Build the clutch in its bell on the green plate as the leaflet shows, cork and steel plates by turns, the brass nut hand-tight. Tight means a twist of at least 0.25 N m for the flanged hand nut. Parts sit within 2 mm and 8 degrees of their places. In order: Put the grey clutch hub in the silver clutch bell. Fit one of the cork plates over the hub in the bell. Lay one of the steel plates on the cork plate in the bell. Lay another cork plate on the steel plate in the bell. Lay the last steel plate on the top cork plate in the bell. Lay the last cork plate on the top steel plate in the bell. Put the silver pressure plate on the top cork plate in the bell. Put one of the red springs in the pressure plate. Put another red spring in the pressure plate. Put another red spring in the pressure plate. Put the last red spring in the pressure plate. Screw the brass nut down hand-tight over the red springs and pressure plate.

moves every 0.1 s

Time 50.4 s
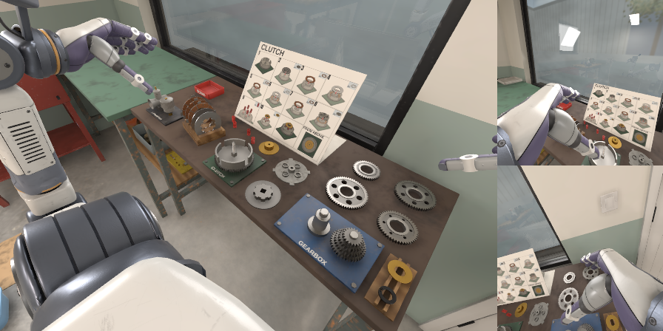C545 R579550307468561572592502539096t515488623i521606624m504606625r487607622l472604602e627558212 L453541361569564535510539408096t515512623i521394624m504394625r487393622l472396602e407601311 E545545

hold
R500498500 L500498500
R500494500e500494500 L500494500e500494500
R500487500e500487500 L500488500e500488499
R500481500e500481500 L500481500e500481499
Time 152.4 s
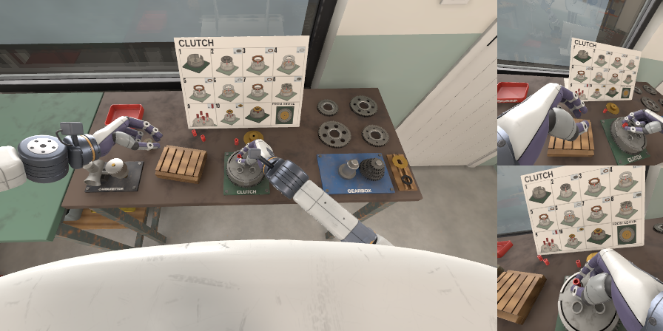C562 R495653340431571517524501597002t516535624i516559625m507544565r490542557l478541552e583627251 L440622334576564508511500401012t515466624i523439626m506440625r490460566l478461560e361550252 E499562

Rt500502500i500498500
Rt500499500i500501500
Rt500497500i500503500
Rt500495500i499505500
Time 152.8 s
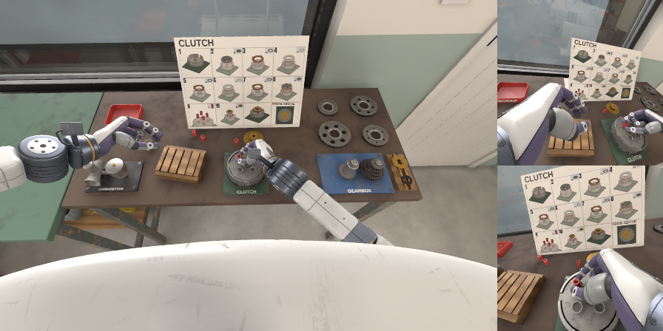C562 R495653340431571517524501597005t516533625i516561626m507544565r490542557l478541552e583627251 L440622334576564508511500401012t515466624i523439626m506440625r490460566l478461560e361550252 E499562

Rt499492500i499507500m500498503r500498503l500500502
Rt499495500m500498504r500497504l500500503
Ri500502500m500498505r500499506l500499504
Rm499501506l501498505
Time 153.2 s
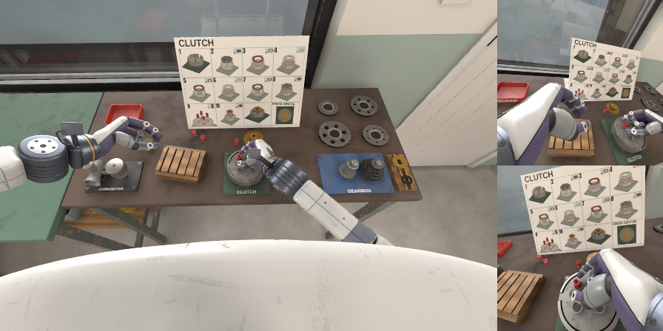C562 R495653340431571517524501597013t515527625i515567626m507542568r490540561l478541554e583627251 L440622334576564508511500401012t515466624i523439626m506440625r490460566l478461560e361550252 E499562

Rr500501503l501498503
Rm500501504r500500502l501499503
Rr500500502
Rl500500501
hold
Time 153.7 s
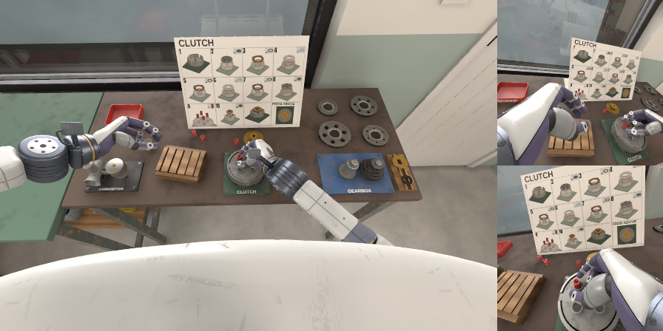C562 R495653340431571517524501597014t515526625i515567626m507543574r490540566l479539559e583627251 L440622334576564508511500401012t515466624i523439626m506440625r490460566l478461560e361550252 E499562

hold
R500488500
R500476503500499499500
R498470515500495496500
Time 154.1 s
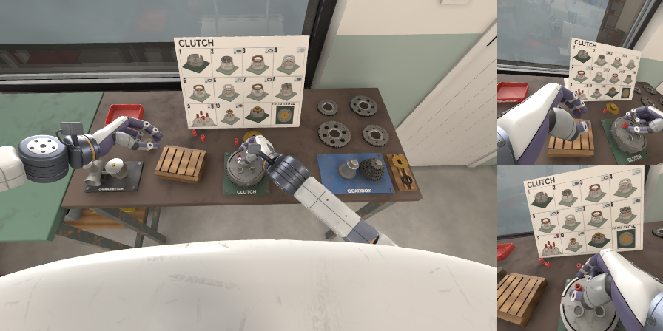C562 R495647341432571516523500597014t515526625i515567626m507543574r490540566l479539559e584627253 L440622334576564508511500401012t515466624i523439626m506440625r490460566l478461560e361550252 E499562

R495475529499491492500
R492496542499488488500
R491518547499487487500
R491534545498487487500e488481550
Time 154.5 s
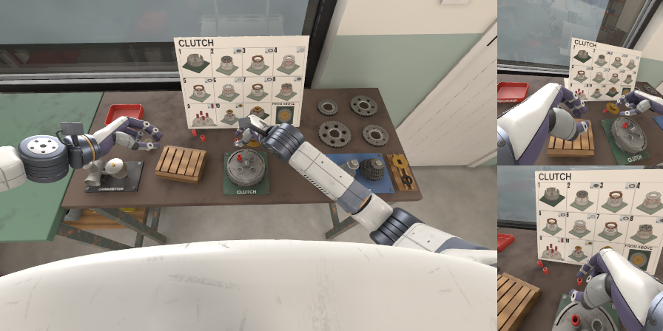C562 R493646354440580506510499600014t515526625i515567626m507543574r490540566l479539559e582622272 L440622334576564508511500401012t515466624i523439626m506440625r490460566l478461560e361550251 E499562

R493537540499489489500e486483542
R495535526499493492500
R498530512500496496500
R499519503
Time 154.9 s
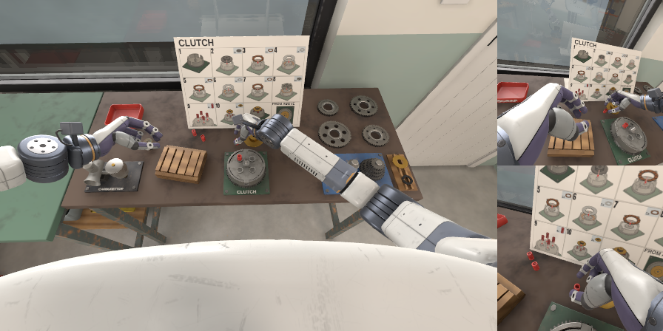C562 R491661365450586498498501600014t515526625i515567626m507543574r490540566l479539559e577617284 L440622334576564508511500401012t515466624i523439626m506440625r490460566l478461560e361550251 E499562

hold
hold
hold
R500505500t500502499i500498499
